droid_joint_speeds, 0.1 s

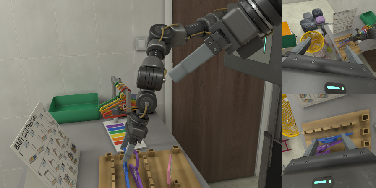R joints 85 -11 -121 60 -58 -13 -9, 632 17 983, 40 -4 -92, -10 -99 0, 74. L joints 95 70 -60 88 -77 17 -103, 591 451 1379, 59 -50 -64, -64 -77 0, 110. Torso joints 916. Base. Camera 784 865 1472, -24 -92 -30, -97 26 -3

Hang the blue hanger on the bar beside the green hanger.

[-0.01, -0.01, 0.00, -0.03, 0.00, 0.01, -0.01, 0.57, 0.00, 0.00, 0.00, 0.00, 0.00, 0.00, 0.00, 0.00, 0.000, 0.000, 0.000, 0.00]
